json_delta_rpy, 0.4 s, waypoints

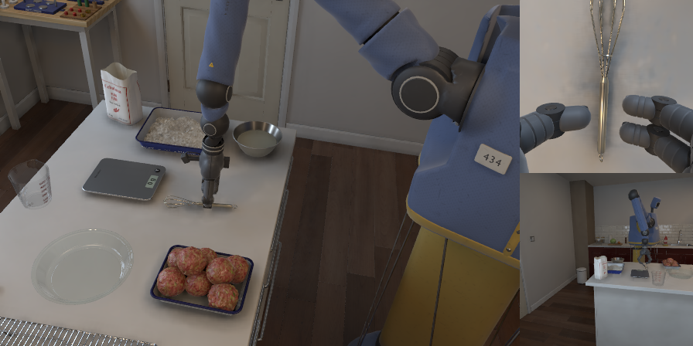R 251 -721 937, 4 -5 -100, -84 -55 0, 29, tips 0 -27 158, 15 25 160, -15 25 160. Base. Camera 1088 -60 1890, -67 -40 -62, -55 83 6

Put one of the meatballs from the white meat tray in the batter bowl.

{"arm": {"position": {"x": -0.1, "y": 1.0, "z": 36.7}, "rotation": {"roll": 0.1, "pitch": 0.1, "yaw": 0.0}, "grip": 0.20, "thumb": {"thumb_x": 0.0, "thumb_y": -1.0, "thumb_z": 0.3}, "index": {"index_x": 0.0, "index_y": 0.7, "index_z": 0.0}, "middle": {"middle_x": 0.0, "middle_y": 1.1, "middle_z": -0.2}}}
